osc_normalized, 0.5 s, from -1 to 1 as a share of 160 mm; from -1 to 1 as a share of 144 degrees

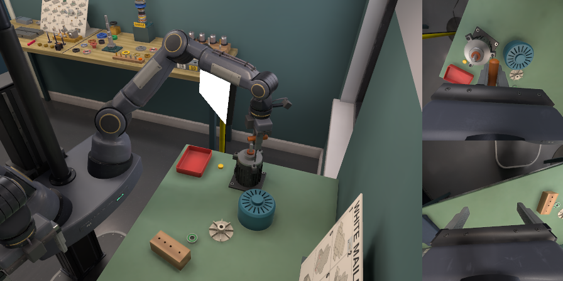R 318 -289 1082, 0 0 -100, 0 100 0, 110. L 530 387 1054, 0 0 -100, 67 -74 0, 16. Camera 841 -414 1751, -41 66 -63, 85 52 0

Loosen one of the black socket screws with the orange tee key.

[0.000, 0.000, 0.000, 0.000, 0.000, 0.000, -1.00, -0.003, 0.001, -0.111, 0.000, 0.000, 0.000, 1.00]
